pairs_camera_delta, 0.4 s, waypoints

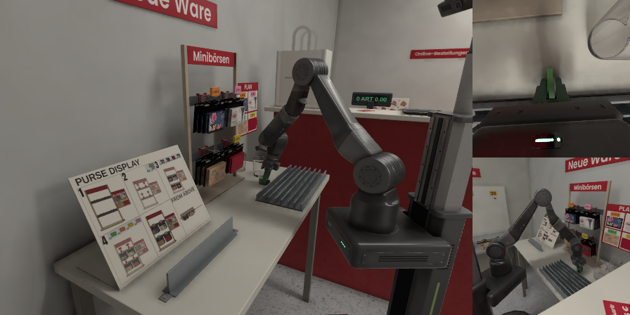R 146 114 1381, -23 89 39, 47 -25 85, 18. Base. Camera 524, 1 -96 -29

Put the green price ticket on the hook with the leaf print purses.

position x=-1 y=-3 z=-2 rotation rx=-0.1 ry=+0.7 rz=+0.2 grip=-17 | base forward=+0 left=+0 turn_left=+0.0
